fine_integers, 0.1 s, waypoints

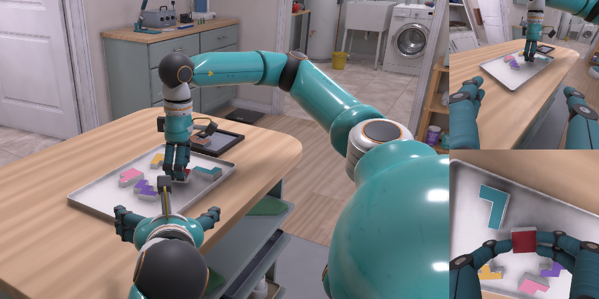R 488 -292 26, -1 0 -100, -9 100 0, 33, tips 0 -25 129, 12 25 130, -12 25 130. L 420 -36 96, 36 -87 -34, -93 -38 -2, 126, tips 0 75 145, 12 -74 147, -12 -74 147. Base. Camera 216 456 461, 20 -88 -43, -97 -23 1
48805,-29198,2579,1385,-31322,30,3284,0,-2534,12897,1152,2461,13024,-1151,2460,13025,41958,-3602,9626,17799,-12150,12709,12610,0,7514,14544,1151,-7410,14652,-1151,-7410,14652,0,0,0

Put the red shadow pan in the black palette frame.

48016,-34525,4579,-500,-31375,37,1784,0,-2195,12798,1152,2057,12924,-1151,2057,12924,41943,-3588,9643,17796,-12151,12714,12610,0,7516,14543,1152,-7410,14652,-1151,-7410,14652,0,1,-1
